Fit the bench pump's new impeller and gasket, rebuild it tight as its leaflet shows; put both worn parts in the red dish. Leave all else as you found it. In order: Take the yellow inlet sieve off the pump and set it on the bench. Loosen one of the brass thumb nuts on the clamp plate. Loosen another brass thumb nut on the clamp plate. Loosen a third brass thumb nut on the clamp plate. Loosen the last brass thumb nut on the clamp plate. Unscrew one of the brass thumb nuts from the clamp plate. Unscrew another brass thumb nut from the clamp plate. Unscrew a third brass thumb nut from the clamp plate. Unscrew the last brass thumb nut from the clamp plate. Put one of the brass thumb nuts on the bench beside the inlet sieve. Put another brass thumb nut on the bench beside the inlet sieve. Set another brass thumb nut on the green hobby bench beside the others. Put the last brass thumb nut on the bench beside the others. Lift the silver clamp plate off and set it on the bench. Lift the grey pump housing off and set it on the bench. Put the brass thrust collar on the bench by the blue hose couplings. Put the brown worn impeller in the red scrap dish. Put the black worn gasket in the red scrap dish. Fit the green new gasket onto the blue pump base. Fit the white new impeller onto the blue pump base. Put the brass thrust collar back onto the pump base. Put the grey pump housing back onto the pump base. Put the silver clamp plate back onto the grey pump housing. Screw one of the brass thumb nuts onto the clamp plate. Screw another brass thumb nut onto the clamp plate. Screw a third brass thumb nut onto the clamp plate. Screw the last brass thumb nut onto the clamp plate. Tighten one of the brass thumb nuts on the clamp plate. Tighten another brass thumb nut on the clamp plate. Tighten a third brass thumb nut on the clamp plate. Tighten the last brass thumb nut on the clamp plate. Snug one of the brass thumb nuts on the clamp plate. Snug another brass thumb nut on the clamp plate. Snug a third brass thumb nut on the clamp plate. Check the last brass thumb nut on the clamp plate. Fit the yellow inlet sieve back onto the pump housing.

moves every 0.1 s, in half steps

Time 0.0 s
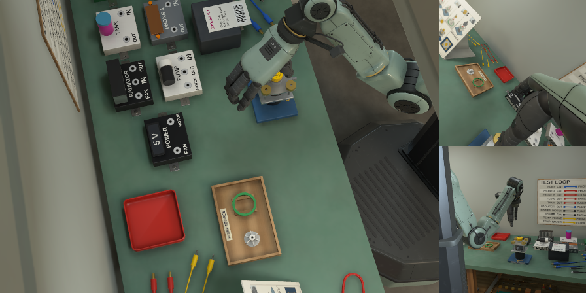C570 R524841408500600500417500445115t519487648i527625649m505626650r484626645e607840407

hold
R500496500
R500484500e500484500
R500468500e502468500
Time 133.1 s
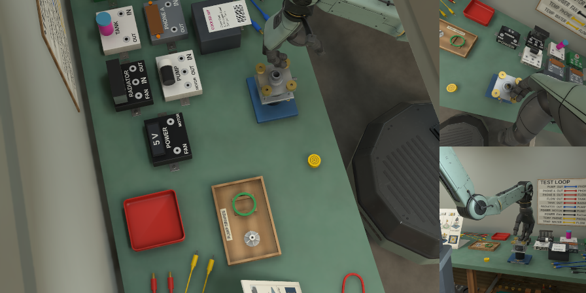C570 R547854435554584491417555513081t519506649i530606650m508606650r487548580e624802424

R496500485502576500500
R494500485500576500500
R491502489500576500500
R489500491500574500500
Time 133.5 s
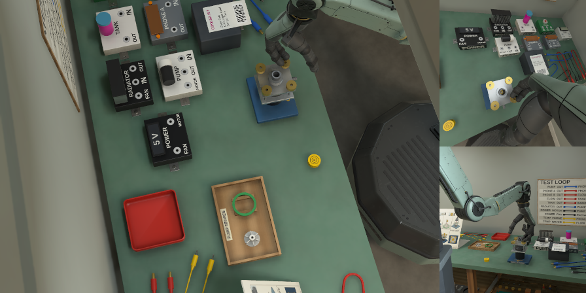C570 R544854431540584463439555557081t519506649i530606650m508606650r487548580e626803423

R487500490500574500500
R487500494500574500500
R487500494500574500500
R486500496500572500500
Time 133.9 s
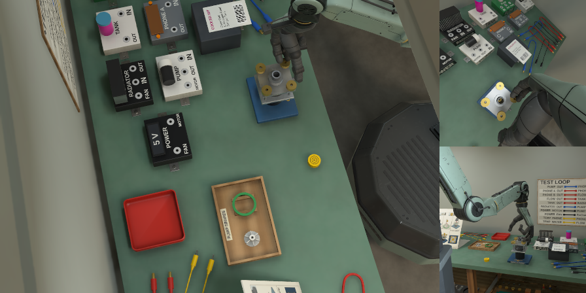C570 R541854429516584448474555580081t519506649i530606650m508606650r487548580e627803422

R486500500500572500500
R484500502500574500500
R486500502500574500500
R487500505500572498500
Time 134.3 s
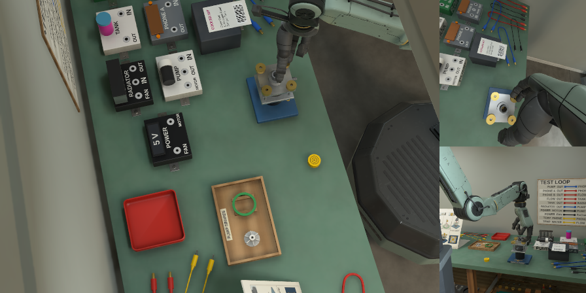C570 R536854430482584448527555579081t519506649i530606650m508606650r487548580e626803421

R487500507500572498500
R489500511500574500500
R491500511500574500500
R490498513500576500500
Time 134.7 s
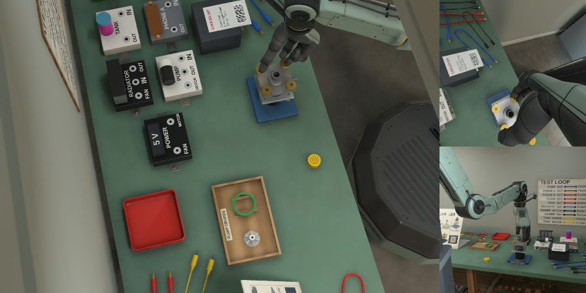C570 R532854433457584466566555552081t519506649i530606650m508606650r487548580e624801421

R492500513500576500500
R496500514500576500500
R498500514500572500500
R499508510500546498500
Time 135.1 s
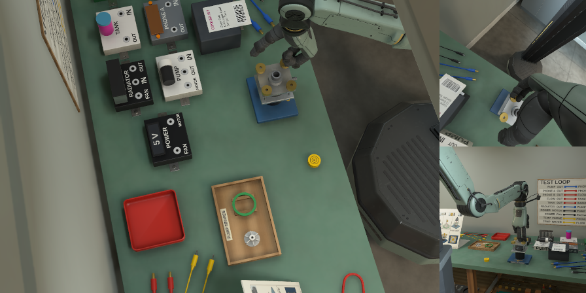C570 R531854437446584494583555509080t519506649i530606650m508606650r487548580e621800421

R500516504500512498500
R501514494500472500500
R501512488500438502500i501502500
R500510484498424502500
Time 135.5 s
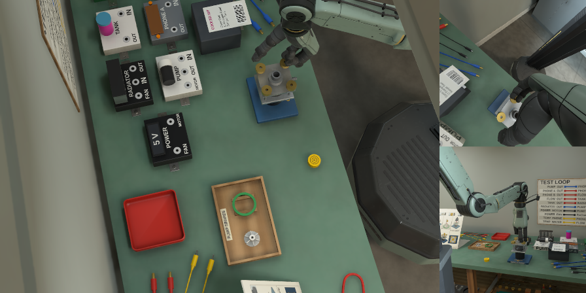C570 R532855435450584480578554532078t519506649i530602650m508604650r487548580e621800421

R502510484498422502500i501505500
R506510485500422502500
R508510485500422502500i502505501
R510510487498422502500i502506501m500502500
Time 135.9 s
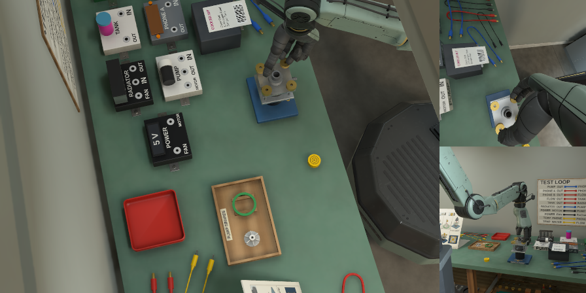C570 R534855431467585458553553566078t519507649i530603650m508605650r487548580e624801420

R511510489498422502500
R511512491498424502500i502507500m500502500
R511512493498424502500i502508500
R513512493498424502500i502509499
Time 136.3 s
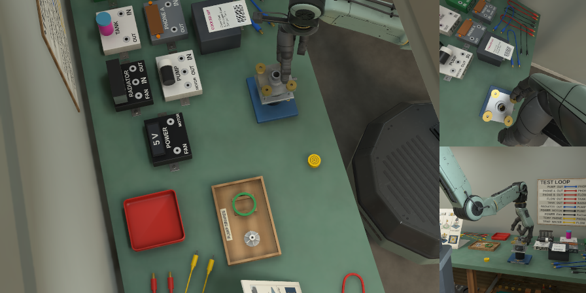C570 R538854429499585447502553585079t519507649i530602651m508606650r487548580e626803421

R515512496496424500500i503510499
R514512498496424500500
R514512502496424500500i503510499
R514512502496424500500i503511499
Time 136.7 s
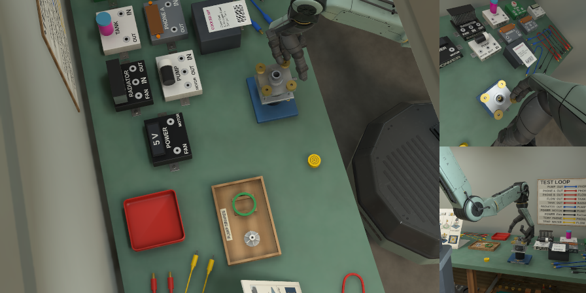C570 R542854430528584454457554572079t519507649i530603650m508606650r487548580e627803422

R514512504498422500500
R513512508498420500500i503511499
R511512507496422498500i503512499
R509512509496422498500m499502500
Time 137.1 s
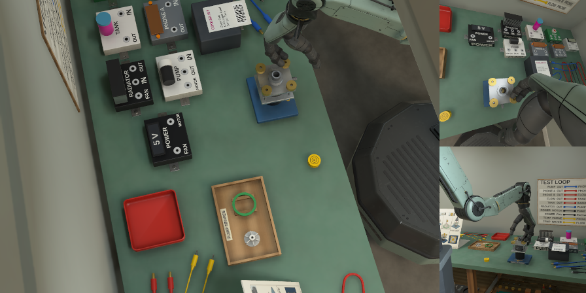C570 R545854433546585474426553542079t519507649i530604649m508606650r487548580e626803423

R509512511498420498500i503512500
R509512511498420496500
R507512513498420496500i503513500
R505512513498420496500m501499500
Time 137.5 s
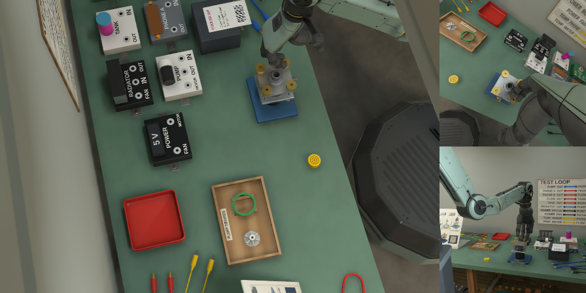C570 R546854438552585509416553487080t519507649i531605650m507608650r487548580e624801424

R502514514498420496500i503513499
R500514514498418496500m501498500
R498514514501418494500m500499500
R497514512503418494500i503512498
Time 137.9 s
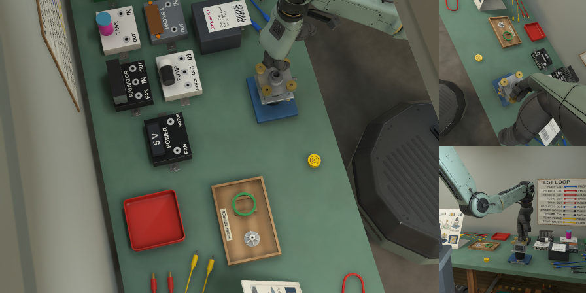C570 R544854442537585537439553441080t519507649i531606651m508606650r487548580e622800425

R495514511502418496500
R493516509502420496500
R493514509502420496500
R491514507502418496500i502511499
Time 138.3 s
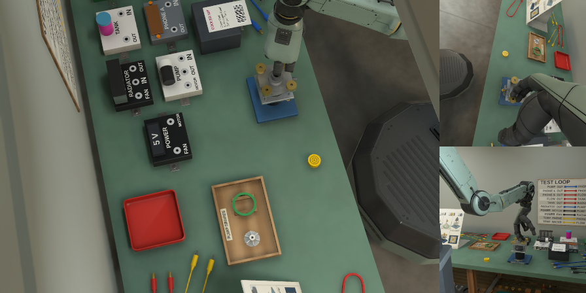C570 R541854445509585552483553417081t519507649i531607650m508606650r487548580e619798425

R489514505504418496500
R487514505504418496500
R488516503504420496500
R488516499504420498500i501509499
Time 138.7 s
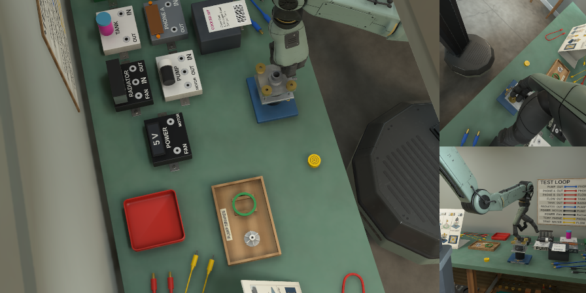C570 R536854444478585548534553422081t519507649i531608650m508606650r487548580e618797424

R488516499504418500500
R488516497504418500500i501508500
R489516493506420501500
R489512493504430500500i502507500
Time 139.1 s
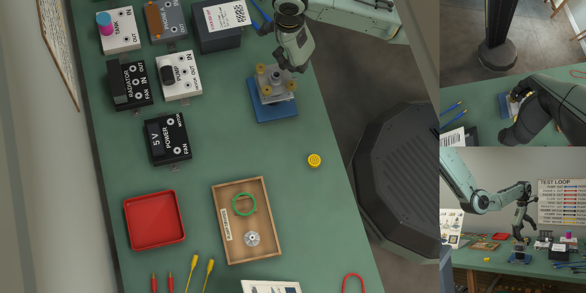C570 R533854441454585527572553455081t519507649i530607650m508606650r487548580e618798422

R492502499504460502500
R496496502i502507499
R500496502i502504499
Ri501501500
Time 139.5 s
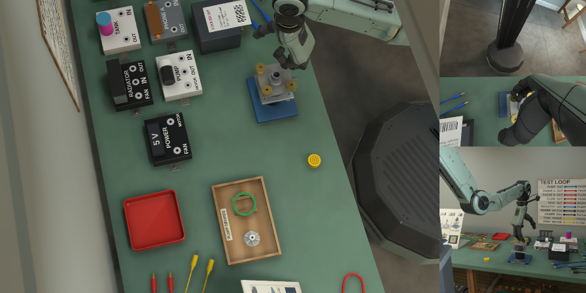C570 R532853441451584523576554464084t519507649i532614649m508606650r487548580e618798422

Ri500496500
Ri499493501
R502500502500508500500i498494500
R505502507500540500500i499496500
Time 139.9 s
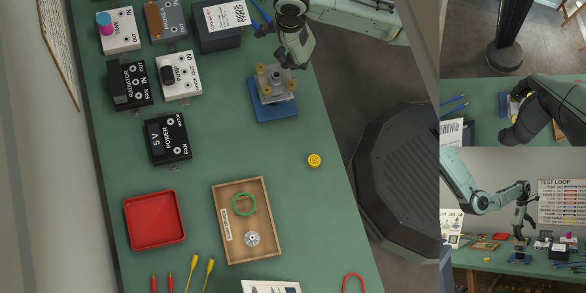C570 R532853442453584527573554459081t519506649i531607650m508606650r487548580e619798422

R509504509500568500500
R511502509500576500500
R513500508500578500500
R515500506500578500500
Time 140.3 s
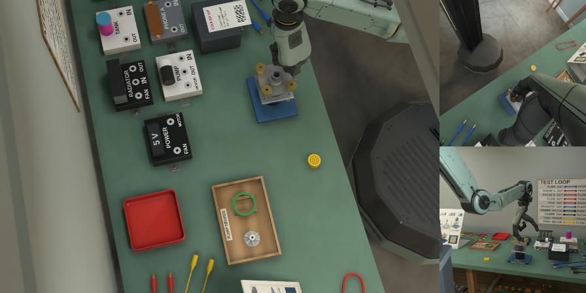C570 R535853444472584547543555428080t519506649i531606650m508606650r487548580e618798423

R516502504500578500500
R516502502500578500500
R516500500500578500500
R517500496500578500500
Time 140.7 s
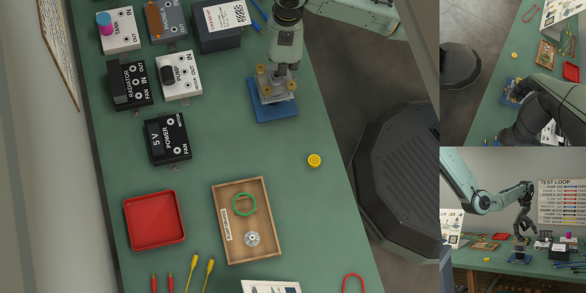C570 R540853445504584555494555417080t519506649i531606650m508606650r487548580e618798424

R515500494500578500500
R513500491500578500500
R511500489500578502500
R512500487500578502500
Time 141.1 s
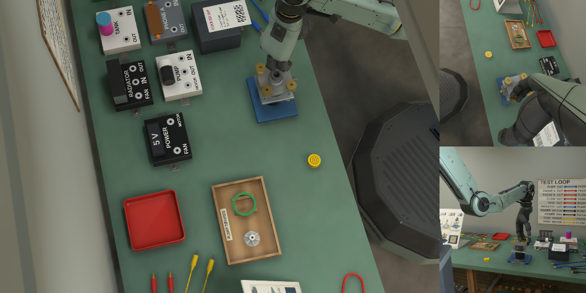C570 R545853442537584540442554439080t519506649i531606650m508606650r487548580e620799424

R512500487500578500500
R508500487500578500500
R502500484500578500500
R502500484500578500500
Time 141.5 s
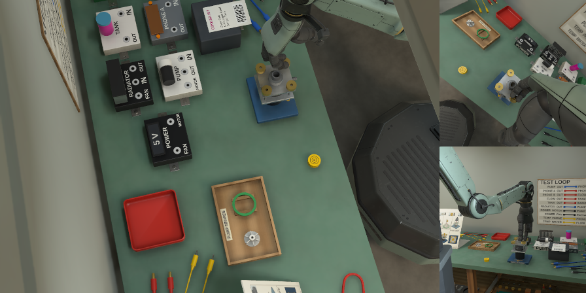C570 R547853438553584511418554483080t519506649i531606650m508606650r487548580e623801424

R500500484500578500500
R498500486500576500500
R496500485500576500500
R494500485500576500500
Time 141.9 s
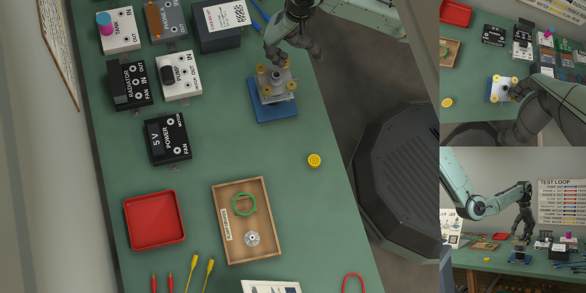C570 R546853433550584478423554533080t519506649i531606650m508606650r487548580e625802423

R491500487500574500500
R491500489500574500500
R489500491500574500500
R487500492500574500500
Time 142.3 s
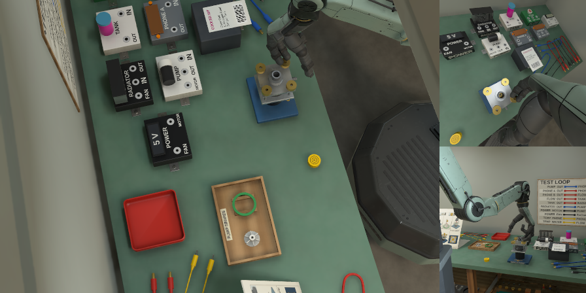C570 R543853430530584454453555570080t519506649i531606650m508606650r487548580e627803422

R485500494500574500500
R486500496500574498500
R486500498500574498500
R484500500500572500500
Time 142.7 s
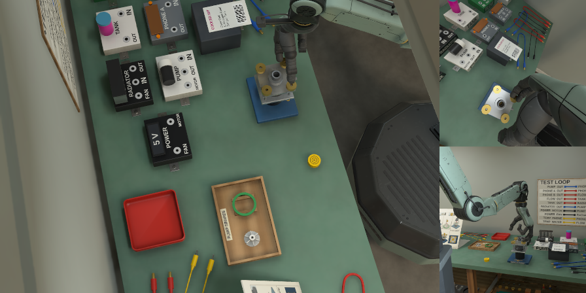C570 R538853429501584445499555584080t519506649i531606650m508606650r487548580e627803421

R486500502500572500500
R487500507500572500500
R487500507500574500500
R487500509500574500500
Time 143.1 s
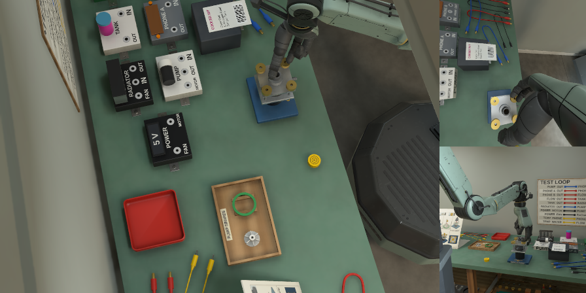C570 R534853431471584453544555571080t519506649i531606650m508606650r487548580e625802421

R491500511500574498500
R491500511500576498500
R492500513500576500500
R496500514500576500500
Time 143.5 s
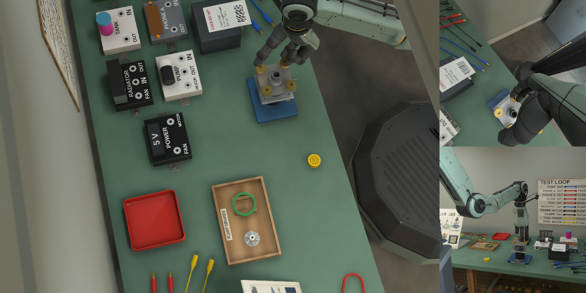C570 R531854434450584477576555534080t519506649i531606650m508606650r487548580e622801421

R498500516500574500500
R497504512500558500500
R497514506500526500500
R500514498500488500500
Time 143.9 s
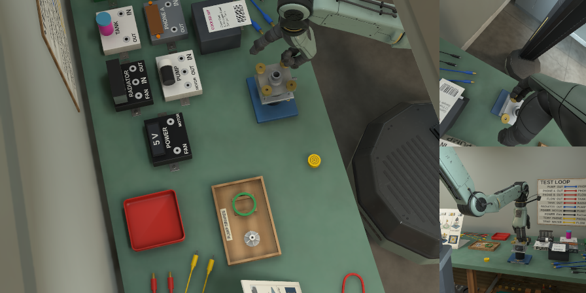C570 R531854437446584495583554508079t519506649i531604649m508605650r487548580e621800421

R501512490500450500500
R500510484500428500500i500503501
R502510484500422502500i500504501
R504510484498422502500i500505501
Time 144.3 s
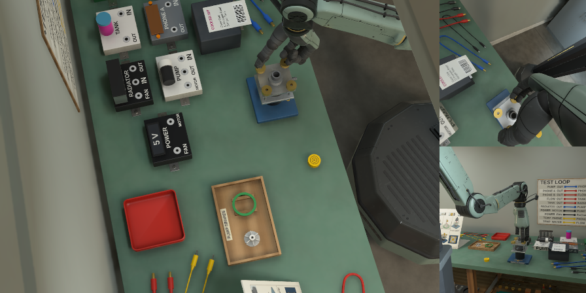C570 R532854433456584469569554549078t519506649i530602650m508605650r487548580e622801421

R508510485498422502500i501506500m500502500
R510512485498422502500m500501500
R510512487498422502500i501507500
R512512487498424502500i501508500
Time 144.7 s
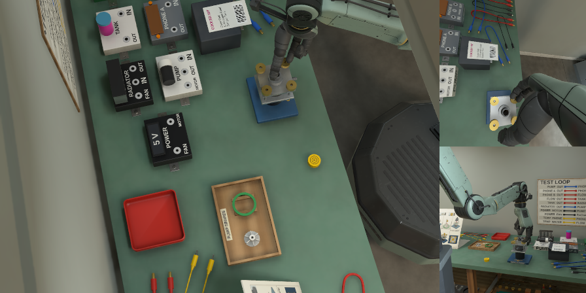C570 R535854430481584450530554579078t519507649i530602650m508606650r487548580e625802421

R513512489498424502500
R515512494498424500500i502509500
R517512496496424500500
R517512496496424500500i503509499
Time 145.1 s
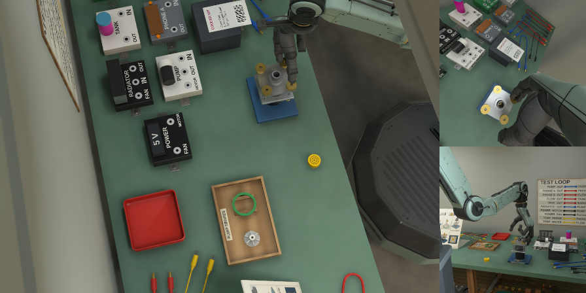C570 R540854430511585448483553583079t519507649i530603650m508606650r487548580e626803421

R516512500496424500500i503510499
R516512502496424500500
R516512502498424500500i503511499
R514512504498422498500
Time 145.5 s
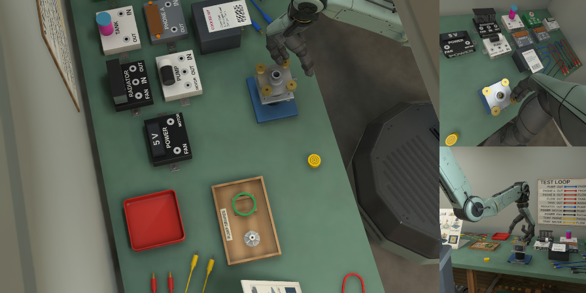C570 R544854431537585462441553561079t519507649i530604650m508606650r487548580e627803422

R513512506496422498500
R513512510496420498500i503511499
R511512511498420496500
R509512511498422496500
